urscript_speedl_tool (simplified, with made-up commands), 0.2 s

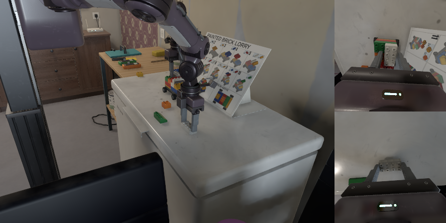R 81 449 765, 1 100 0, 44 0 -90, 62. L 47 380 1133, -1 100 0, 90 1 44, 43. Base. Camera 475, 0 46 89, 100 0 0

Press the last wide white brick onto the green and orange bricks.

right: speedl(in_tool([0.000, 0.000, 0.000, 0.00, 0.00, 0.00]), a=5)
right: rq_move(135)
left: speedl(in_tool([0.000, 0.000, 0.000, 0.00, 0.00, 0.00]), a=5)
left: rq_move(155)
set_base([0.000, 0.000, 0.00])
